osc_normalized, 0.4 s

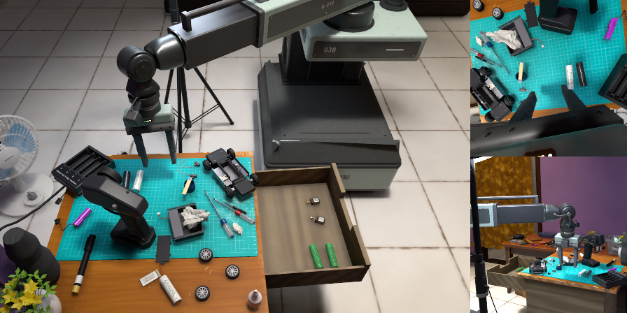R 509 -542 472, 18 7 -98, 11 -99 -5, 60. Camera 1148 -354 1176, -68 0 -74, 0 100 0

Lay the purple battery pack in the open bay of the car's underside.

[0.239, -0.527, 0.002, 0.056, 0.011, -0.435, 0.51]
